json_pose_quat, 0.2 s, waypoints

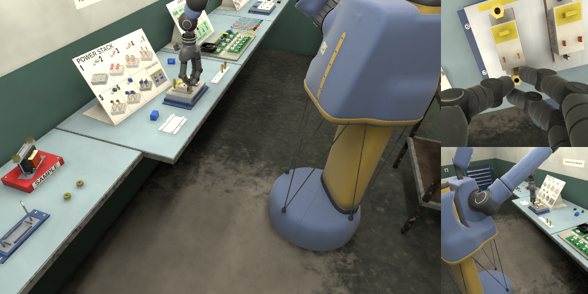R 733 -91 927, -1 0 -100, -69 -72 1, 0, tips 0 -12 175, 15 14 178, -15 0 174. Base. Camera 751 1184 1579, -10 -77 -63, -99 11 3
{"arm": {"position": [0.733, -0.091, 0.927], "rotation": [0.002, 0.928, -0.374, -0.003], "gripper": 0.000, "thumb": [0.000, -0.012, 0.175], "index": [0.015, 0.014, 0.178], "middle": [-0.015, 0.000, 0.174]}, "base": [0.000, 0.000, 0.000]}

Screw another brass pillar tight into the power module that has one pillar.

{"arm": {"position": [0.736, -0.091, 0.926], "rotation": [0.001, 0.818, -0.575, -0.004], "thumb": [0.000, 0.004, 0.167], "index": [0.015, -0.002, 0.172], "middle": [-0.015, -0.004, 0.172]}}
